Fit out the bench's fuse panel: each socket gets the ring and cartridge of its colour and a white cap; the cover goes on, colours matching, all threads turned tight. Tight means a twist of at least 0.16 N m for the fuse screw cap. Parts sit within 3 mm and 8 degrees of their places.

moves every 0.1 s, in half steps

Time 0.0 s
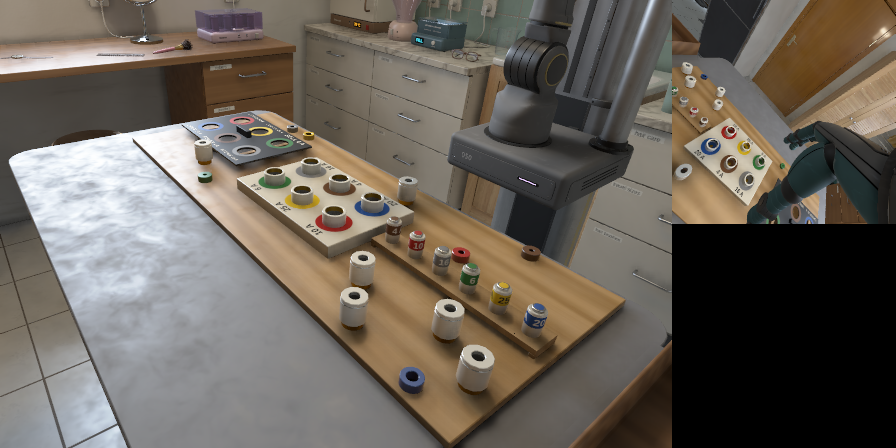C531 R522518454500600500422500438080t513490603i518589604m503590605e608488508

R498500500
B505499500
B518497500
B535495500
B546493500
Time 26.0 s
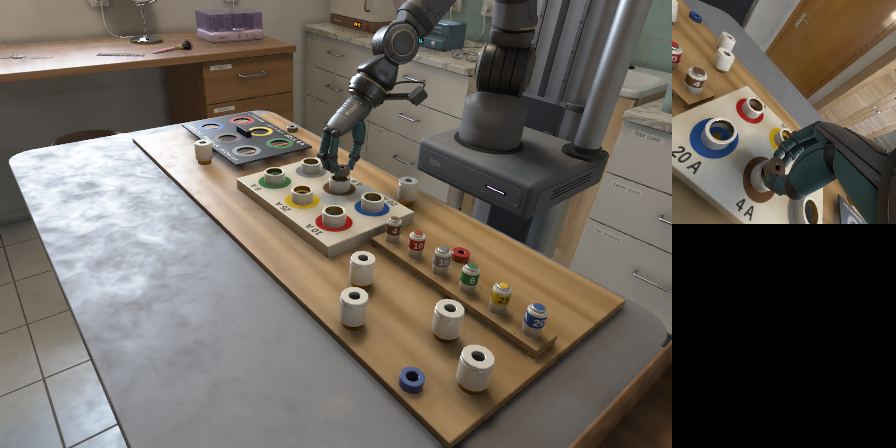C531 R506585435500600500419500441019t513523604i520555605m505554605e578489485

hold
hold
hold
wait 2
R500502500
R500504500
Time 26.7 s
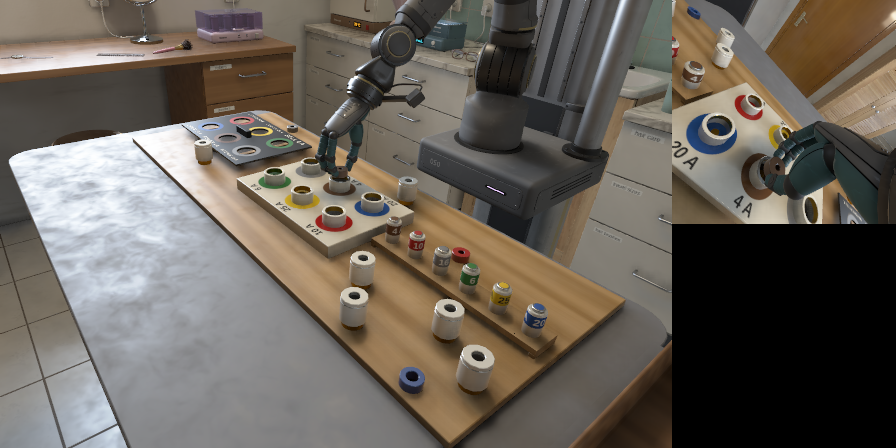C531 R505585435500600500419500441019t513523604i520555605m505554605e577489484

R500508500
R498508500
R498508500
R498508500
hold
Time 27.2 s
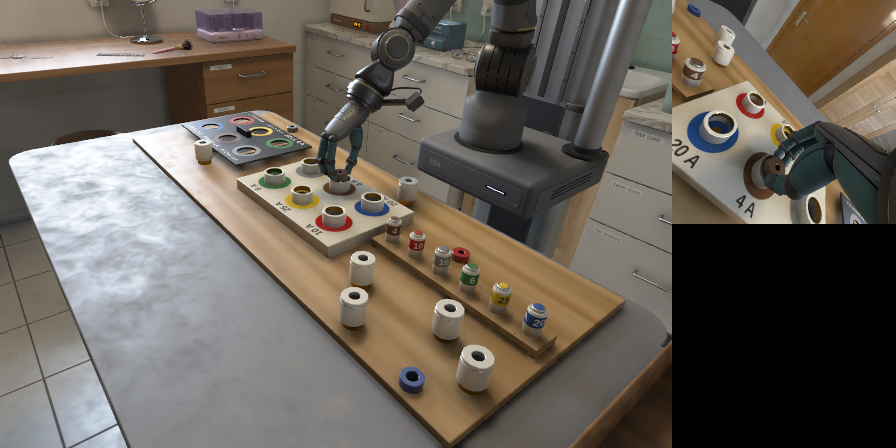C531 R505587435500600500419500441019t513523604i520555605m505554605e577490484

hold
hold
hold
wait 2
Rt501506499i499497500m500497499
Rt500501500i500499500m500499500
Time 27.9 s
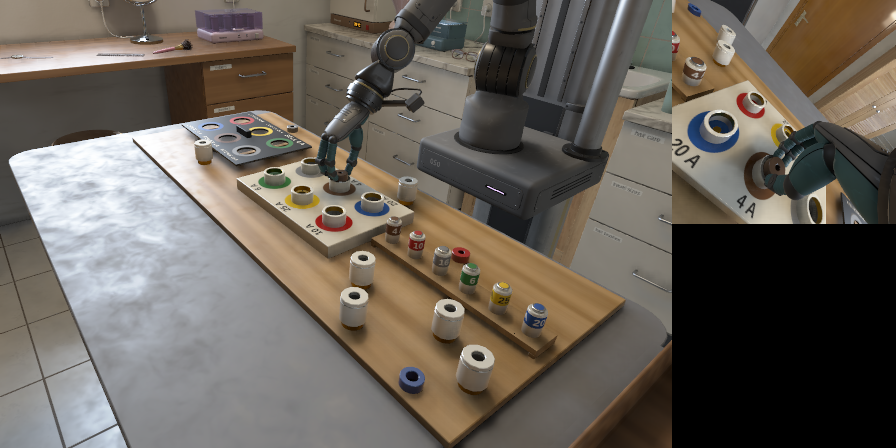C531 R505587435499600500419500441019t513522604i520555605m505554605e576490484

Rt500499500i500501500m500501500
Rt500499500i500502500m500502500
Rt500498500i500503500m500503500
Rt500498500i500503500m500504500
Rt500495500i500505500m500509500
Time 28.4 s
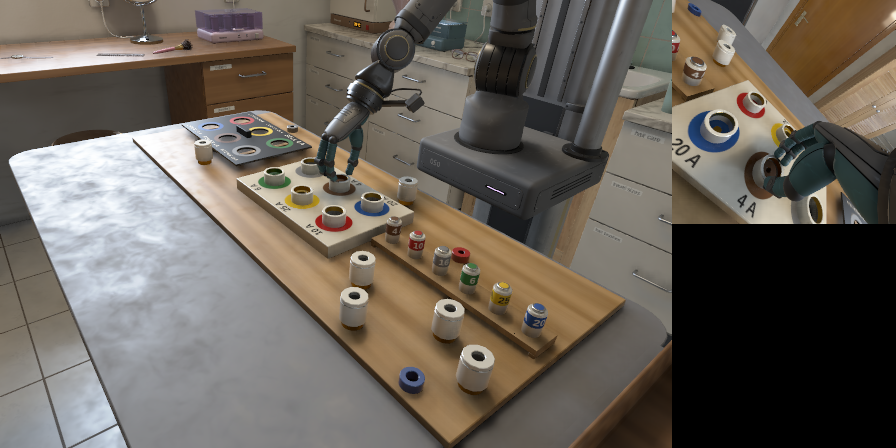C531 R505587435500600500419500441025t513519604i520558605m505557605e576490484

Rt500496500m500509500
Ri500503500m500508500
Rm500502500
Ri500501500m500499500
Rm500497500
Rm500498500
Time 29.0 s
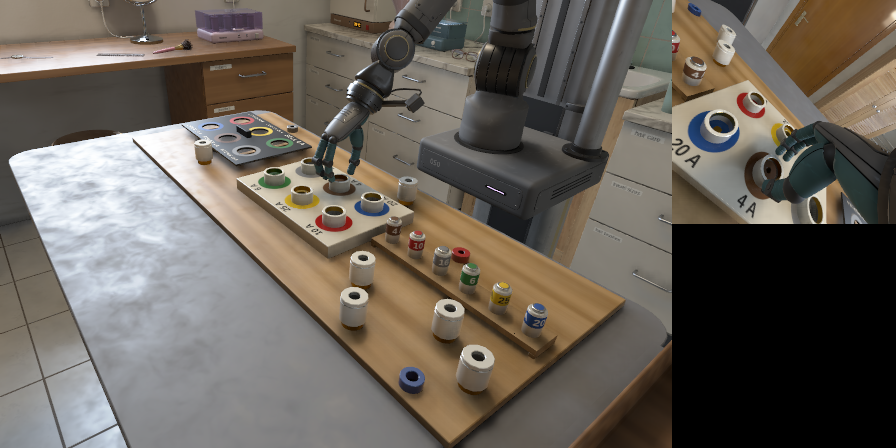C531 R505587435500600500419500441034t513516604i520562605m505563605e576490484

hold
hold
R494482513500506500500t500499500i500501500m500501500
R488468533500514500500
R474462573500526500500
R463468614500538498500
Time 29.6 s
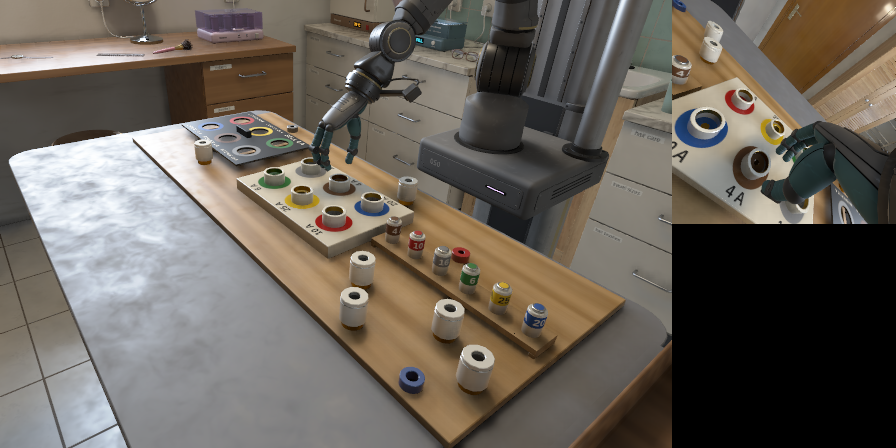C531 R504583441499600500415499447035t513515604i520563605m505564605e579489486

R451480647500546498500
R445488664500550500500
R442494672500552500500
R441494674502554500500
R441496676502554500500
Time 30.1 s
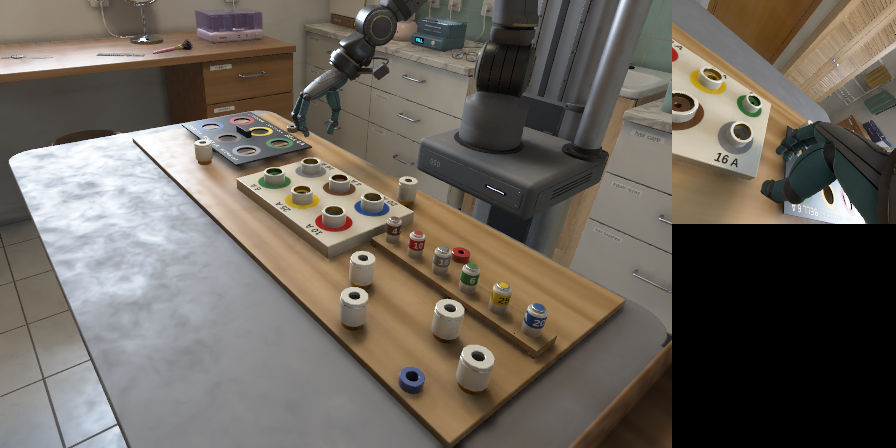C531 R494581472500600499402500478035t513515604i520563605m505564605e580488495

R441496676502554500500
R439496676502554500500
R439496674502552500500
R442504670502552500500e431520459
R445514660500550500500
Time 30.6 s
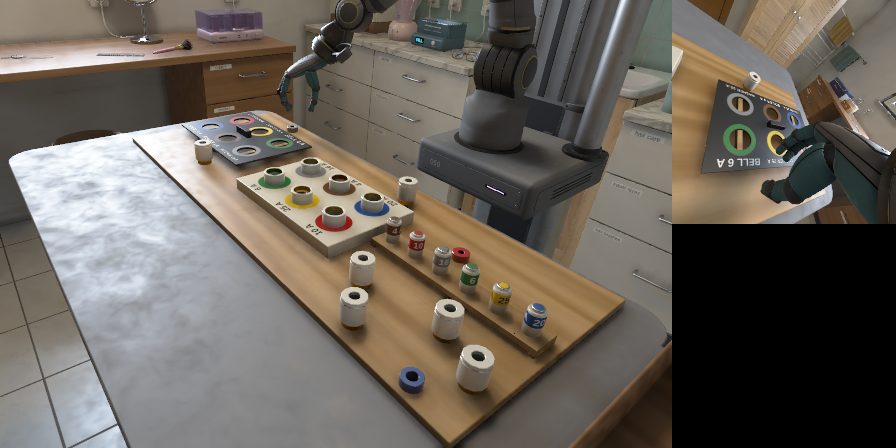C531 R483580505500600500401500513035t513515604i520563605m505564605e574489491

R458532626500540500500
R471542585500530500500
R484538544
R493524519
hold
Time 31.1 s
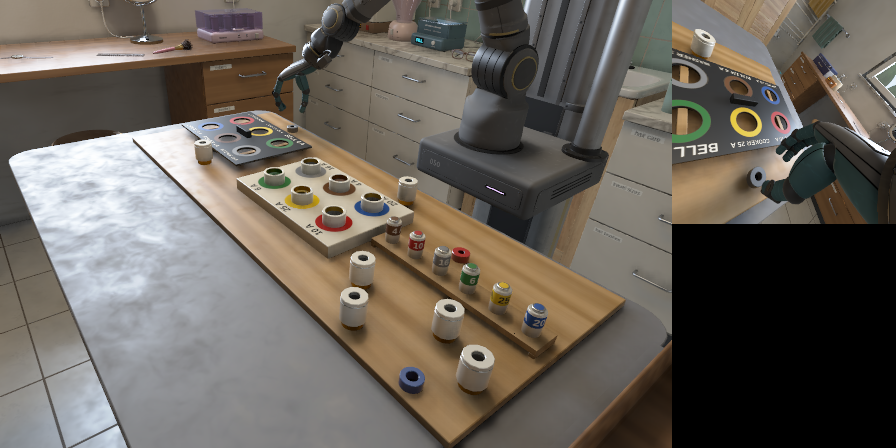C531 R478586519500600500404501529035t513515604i520563605m505564605e562494488

hold
hold
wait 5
R500510498t500503500i500499500m500499500
R500522498t500507499i499497500m500497500
R500536498t500502500i500499500m500499500
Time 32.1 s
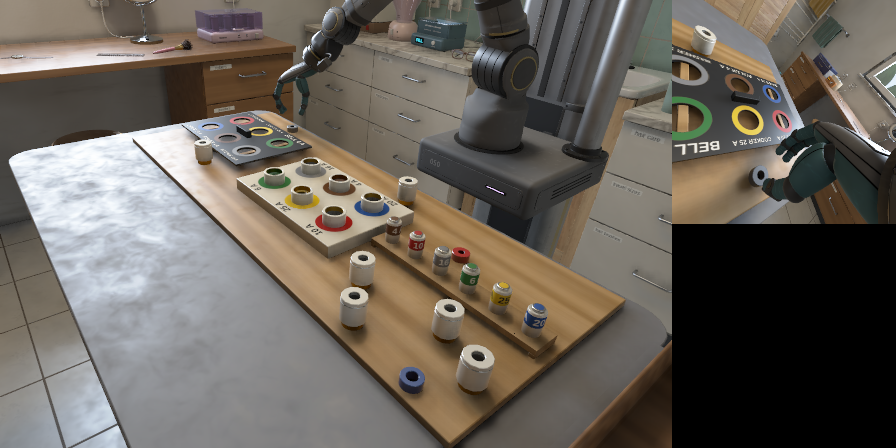C531 R478588519500600500404500529030t513519604i520562605m505562605e562494489

R498544500t500499500
R498546500
R500544500t500501500i500497500m500497500
R500534500t500504500i500495500m500495500
R500524500i500495500
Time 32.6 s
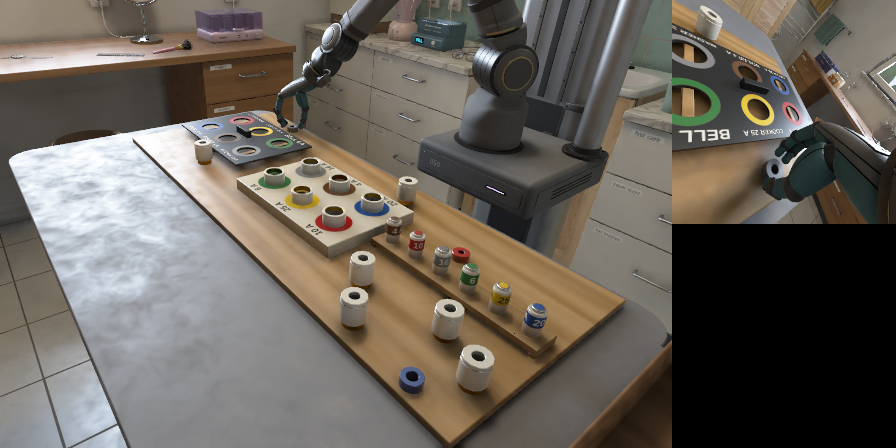C531 R478596519500600500404500529026t513520604i520559605m505559605e558495493

Rt500504500i500495500m500495500
Rt500504500i500495500m500495500
Ri500495500m500495500
Rt500499500i499500500m500498500
Rt500504499i499498499m500499499
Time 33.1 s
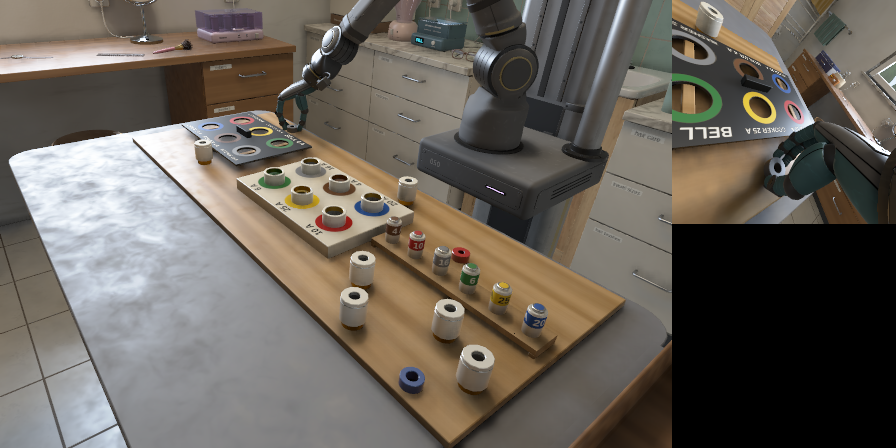C531 R478597519500600500404500529021t513521605i520555606m505555605e557496495

Rt501510498i499496499m500497499
Rt501514496i499494498m500496498
Rt501512497
R500498498t501512497i499493498m500494498
R501484490500496500500
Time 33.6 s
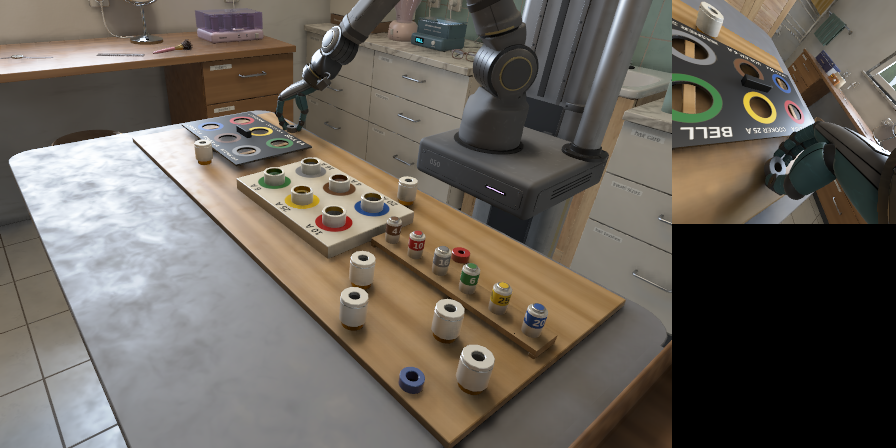C531 R478597519500600500404500529019t513523604i520555605m506554605e557496495

R505468476500490500500
R512456439500478500500
R521456400500468500500
R527460364500458500500
R532468345500454500500
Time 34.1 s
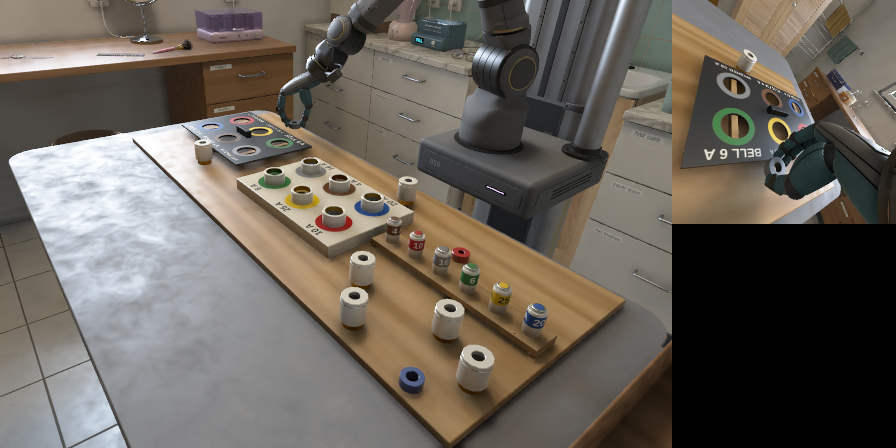C531 R481590504500600500401500512018t513523604i520555605m506554605e564492491

R533472337500452500500
R533474333500450500500
R536474331500450500500
R536474331500450500500
R535476335500450498500
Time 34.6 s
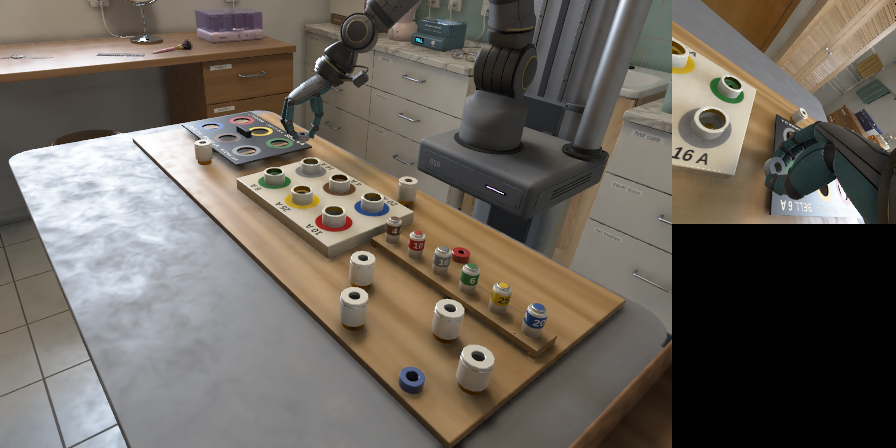C531 R488585472500600500402500480018t513523604i520555605m506554605e574490488

R534480345498452498500
R528496377498462500500
R519512412498472500500
R510516451
hold
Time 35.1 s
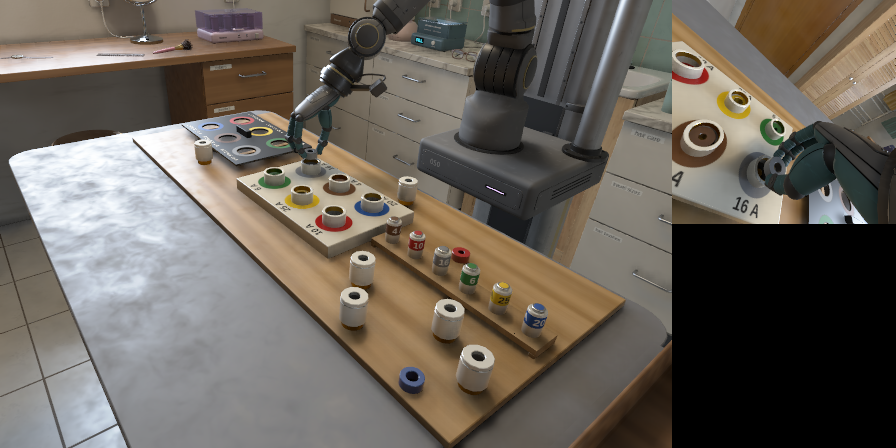C531 R492585452500600500409500459018t513523604i520555605m506554605e574490485

R501504492
R500502498
hold
hold
hold
R500502502
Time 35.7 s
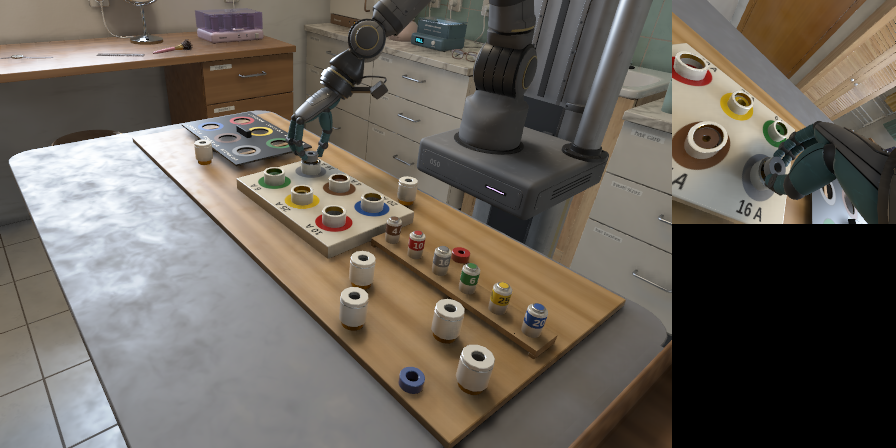C531 R492586452500600500409500459018t513523604i520555605m506554605e573490484

R500504502
R500506502
R500508500
R500508500
R500508500
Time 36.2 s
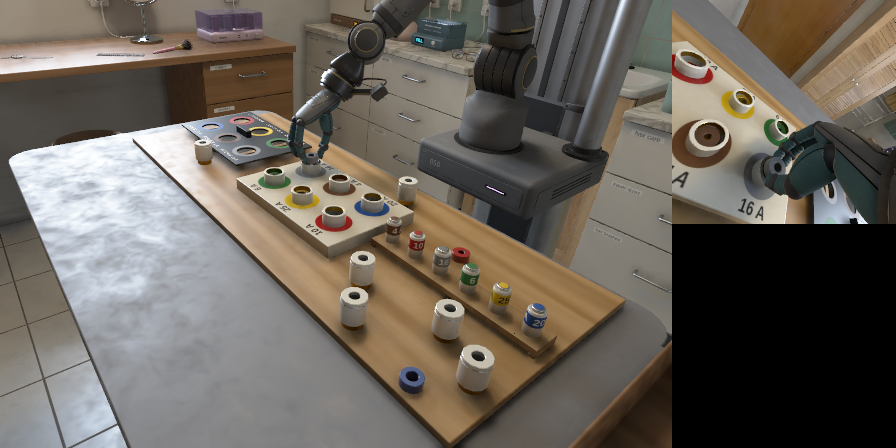C531 R492587452500600500409500459018t513523604i520555605m506554605e573491484

hold
hold
hold
hold
Rt500506499i500497499m499497499
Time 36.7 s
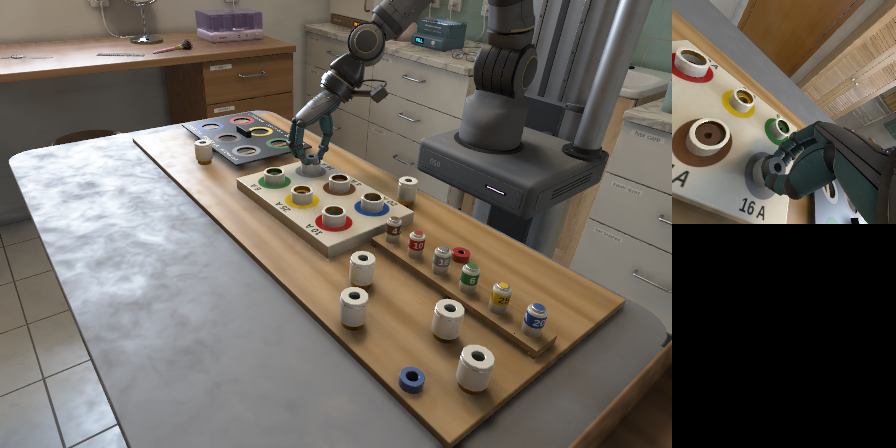C531 R492587452500600500409500459018t513523604i520555605m506554605e572491484

Rt500501500i500500501m500499500
Rt500499500i500501500m500501500
Rt500499500i500502500m501502500
Rt500498500i500503500m500503500
Rt500498500i500504500m500504500
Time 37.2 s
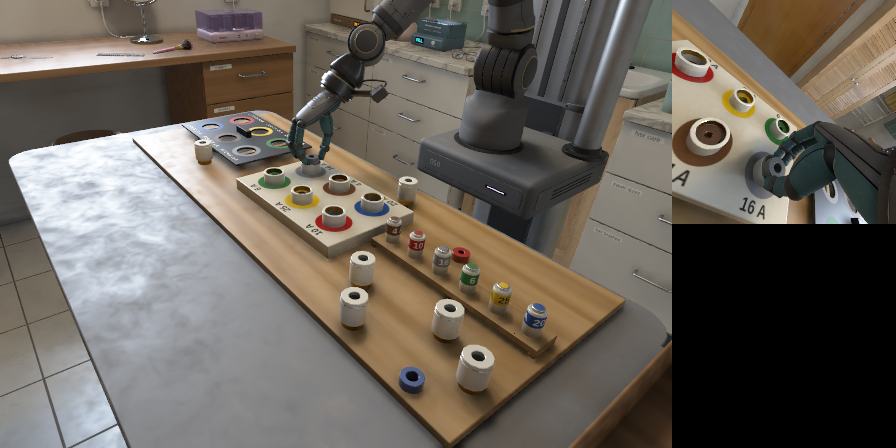C531 R492587452500600500409500459023t512520605i520556605m506556605e572491484

Rt500495500i500508500m500508500
Ri500509500m500508500
Rt500497500i500508500m500508500
Ri500502500m499504500
Ri500499500m500499500
R498498500i500498500
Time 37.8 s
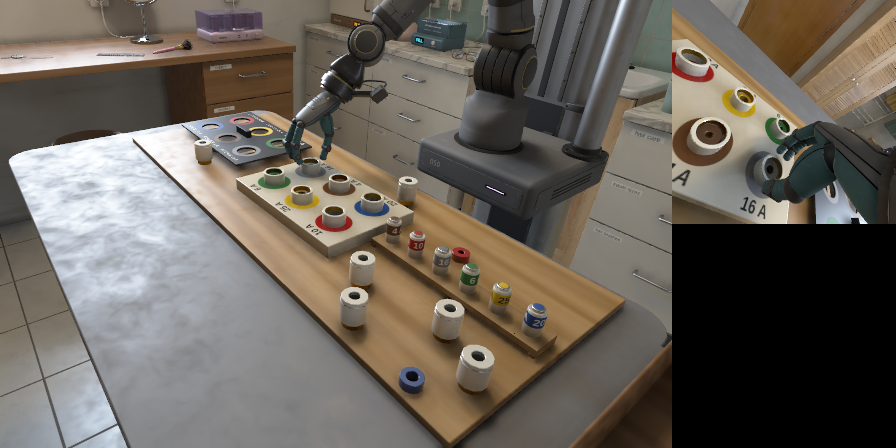C531 R492587452500600500409500459035t512516605i520564605m505564605e572491484

hold
Ri500499500
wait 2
R500484500
R500468500
R500440498500498500500
